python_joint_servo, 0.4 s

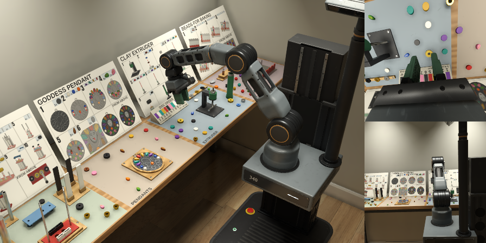R joints 86 34 77 2 89 3, 99 -468 896, 0 35 -94, 100 2 1, 28. Torso joints 359. Base. Camera 1399 518 1879, -66 -50 -56, -60 80 0
arm.servo_j([1.497, 0.602, 1.338, 0.027, 1.554, 0.049])
arm.gripper.move(0.028)
torso.move(0.359)
base.move(0.000, 0.000, 0.000)

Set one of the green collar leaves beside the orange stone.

arm.servo_j([1.724, 0.666, 1.227, 0.019, 1.565, 0.045])
